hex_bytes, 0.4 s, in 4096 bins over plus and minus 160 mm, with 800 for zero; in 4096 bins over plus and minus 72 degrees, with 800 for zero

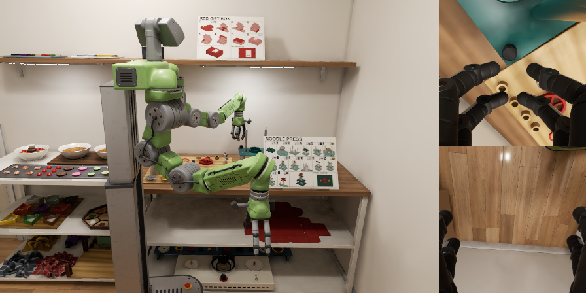R 132 596 880, 0 100 0, -11 0 99, 126, tips 18 -74 147, 18 74 147, -18 74 147, -18 -74 147. L 130 553 1936, 1 100 1, -57 1 -82, 28, tips 18 22 145, 18 -22 146, -18 -12 143, -18 13 143. Base. Camera 1522, 0 30 95, 100 -1 0

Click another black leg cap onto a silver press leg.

8008008008008008000008008008008008008008008008008008008006A099E7377FB8019B69438008438088007B680B80078481680087F817800800800
